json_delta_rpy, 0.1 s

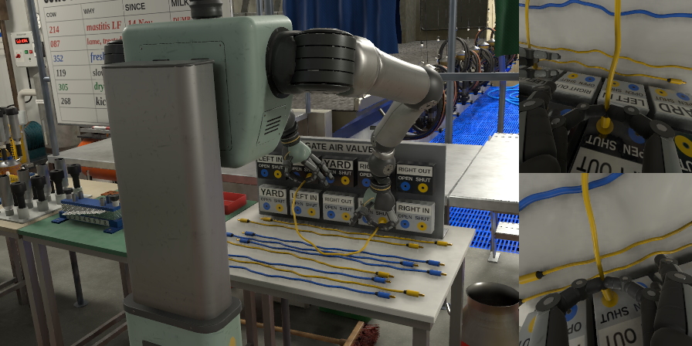R 661 -145 46, 28 14 -95, 14 97 18, 0, tips 0 -12 130, 23 78 145, 0 5 134, -23 77 145. L 664 93 167, 27 -18 -94, -1 98 -19, 1, tips 0 11 129, 23 -78 145, 0 -7 131, -23 -78 146. Base. Camera -842 -633 668, 83 49 -27, 50 -87 -6

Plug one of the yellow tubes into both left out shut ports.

{"right": {"position": {"x": 2.9, "y": -0.3, "z": 1.2}}, "left": {"position": {"x": 2.6, "y": 0.6, "z": 0.2}}}
